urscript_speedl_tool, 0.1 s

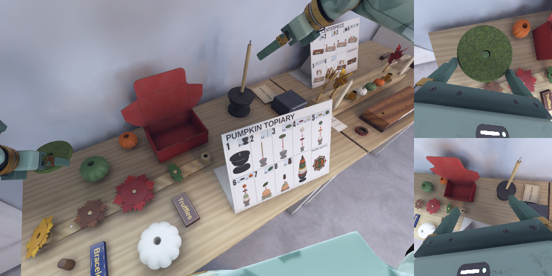R 189 265 558, -49 76 42, 65 0 76, 110. L -484 499 311, -4 88 47, 100 0 9, 108. Base. Head -15 50. Camera 1476, 0 77 64, 100 0 0

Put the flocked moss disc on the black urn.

speedl(in_tool([0.000, 0.000, 0.000, 0.00, 0.00, 0.00]), a=5) # right
rq_move(1) # right
speedl(in_tool([0.157, 0.104, -0.106, -0.05, 0.03, 0.02]), a=5) # left
rq_move(30) # left
set_base([0.000, 0.000, 0.00])
set_head([0.00, 0.00])
